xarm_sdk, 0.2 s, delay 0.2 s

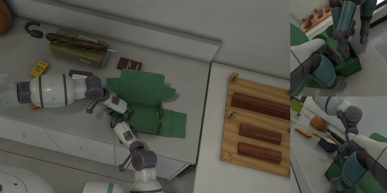R 444 -180 83, 44 28 -85, 71 46 53, 45, tips 21 13 152, 21 103 153, 9 54 93. L 532 -168 39, 0 4 -100, 4 100 4, 41, tips 22 -30 153, 30 -90 154, 6 -91 154. Base. Camera 32 -229 1342, 43 -5 -90, 7 -99 9
right.set_servo_cartesian([443.8, -180.0, 82.7, 148.2, 0.1, 122.9])
right.set_gripper_position(325)
right.move_thumb(21.4, 12.7, 152.3)
right.move_index(21.4, 102.8, 153.0)
right.move_middle(8.5, 54.4, 92.7)
left.set_servo_cartesian([532.4, -168.4, 38.6, 177.7, -0.2, 177.6])
left.set_gripper_position(290)
left.move_thumb(21.6, -29.6, 152.9)
left.move_index(29.9, -90.3, 154.5)
left.move_middle(5.6, -90.9, 154.2)
base.move(0.0, 0.0, 0.0)

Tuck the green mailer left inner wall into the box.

right.set_servo_cartesian([444.2, -179.9, 82.2, 148.2, 0.1, 122.9])
right.set_gripper_position(322)
right.move_thumb(19.9, 12.7, 152.3)
right.move_index(21.5, 103.1, 153.0)
right.move_middle(8.5, 54.3, 92.0)
left.set_servo_cartesian([532.6, -160.4, 28.6, 177.2, -0.4, 177.7])
left.set_gripper_position(272)
left.move_thumb(21.6, -30.0, 152.9)
left.move_index(29.8, -87.5, 154.2)
left.move_middle(5.6, -88.2, 154.0)
base.move(0.0, 0.1, 0.0)
